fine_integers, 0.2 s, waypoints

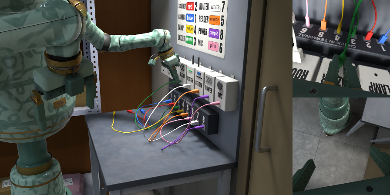R 357 -233 1165, -24 26 -93, 39 91 16, 110. L 354 565 1051, 28 24 -93, -64 77 0, 11. Base. Camera 766 -740 1394, -38 88 -30, 92 39 -2
35687,-23292,116492,-5357,-27825,-3130,11000,35389,56534,105096,-9467,26121,1862,1059,0,0,0

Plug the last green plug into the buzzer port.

35702,-23245,116476,-5373,-27835,-3107,11000,35858,56998,105060,-9462,26169,2006,38,36,26,-8
